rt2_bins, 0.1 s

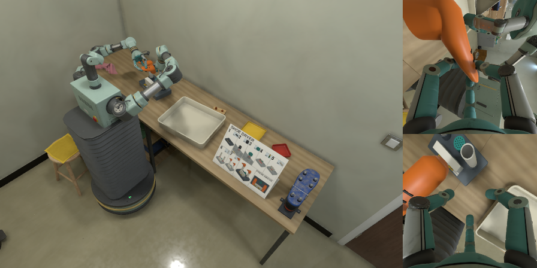R 531 -15 292, 14 29 -95, 12 -95 -27, 66, tips 0 -41 147, 36 21 146, -35 20 147. L 459 87 322, -24 -87 -44, 39 -50 78, 29, tips 0 19 146, 23 -14 147, -18 -10 145. Base. Camera -509 -1236 1429, 52 40 -75, 65 -76 5

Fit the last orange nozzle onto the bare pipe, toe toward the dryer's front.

0 131 138 129 128 128 128 137 128 128 128 128 128 128 128 128 128 127 127 125 126 128 127 230 128 128 128 128 128 128 128 128 128 128 128 128
